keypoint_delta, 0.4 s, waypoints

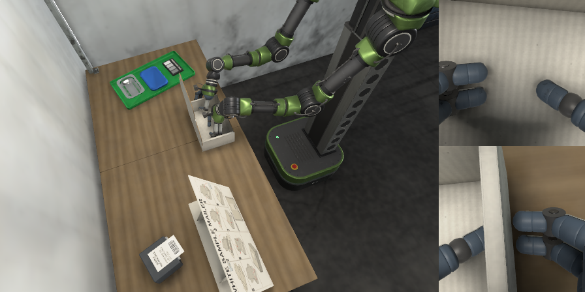R -166 1090 905, -55 82 -18, -31 0 95, 15, tips 0 -22 129, 12 10 130, -12 10 130. L -99 1099 755, -38 90 -21, -34 7 94, 40, tips 0 29 130, 12 -28 131, -12 -28 131. Base. Camera 1114, -4 86 52, 100 5 0

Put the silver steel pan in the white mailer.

R500498500505500489497500512t500500500i500511501m500511501 L500500500499500505502499496t500500500i500500500m500501500 B500500500
